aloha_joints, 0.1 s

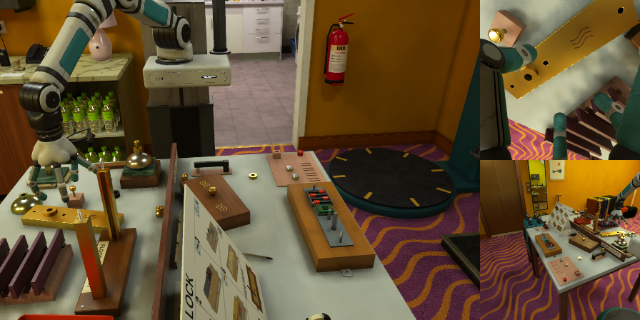R joints 25 56 72 0 53 -10, 658 -278 119, 0 0 -100, 96 -26 0, 89, tips 0 -53 146, 113 -37 129, 31 42 147, -31 43 147, -113 -36 129. Torso joints 775. Base. Camera 1577 117 662, -88 8 -47, 9 100 -1
[0.435, 0.969, 1.251, -0.002, 0.923, -0.166, 0.56, 0.000, -0.053, 0.146, 0.113, -0.037, 0.129, 0.031, 0.042, 0.147, -0.031, 0.043, 0.147, -0.113, -0.036, 0.129, 0.775, 0.000, 0.000, 0.000]

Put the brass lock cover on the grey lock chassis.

[0.434, 1.020, 1.252, -0.002, 0.869, -0.165, 0.57, 0.000, -0.053, 0.146, 0.113, -0.037, 0.129, 0.031, 0.043, 0.147, -0.031, 0.043, 0.147, -0.112, -0.036, 0.130, 0.775, 0.000, 0.000, 0.000]
